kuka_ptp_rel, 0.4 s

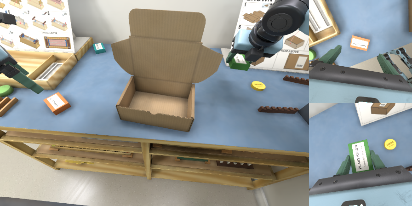R joints 143 41 -109 92 80 -70 63, 659 -258 1008, 52 -8 -85, -17 -99 -2, 56. L joints 149 74 -104 106 102 -89 -4, 487 405 1013, 18 -13 -98, -58 -81 0, 110. Torso joints 369. Base. Camera 206 6 1267, 66 5 -75, 8 -100 0

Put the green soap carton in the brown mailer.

R: PTP_REL {A1 5.45, A2 11.04, A3 0.64, A4 20.21, A5 3.84, A6 -7.57, A7 5.94}
R: GRIP(53.8)
L: PTP_REL {A1 -0.15, A2 -0.01, A3 -0.09, A4 0.00, A5 -0.06, A6 0.15, A7 -0.02}
SET_torso({t1 1.0})
